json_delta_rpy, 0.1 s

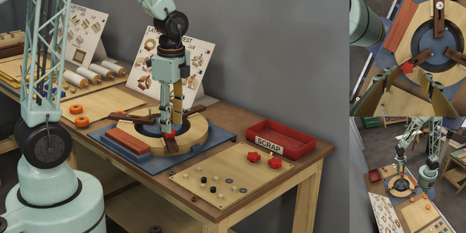R -60 -425 118, 0 0 -100, 33 -94 0, 66. Camera -1154 538 827, 67 -60 -43, -67 -74 -1

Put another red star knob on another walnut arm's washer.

{"arm": {"position": {"x": -17.9, "y": -11.8, "z": 0.6}, "rotation": {"roll": -0.2, "pitch": 0.0, "yaw": 2.4}}}
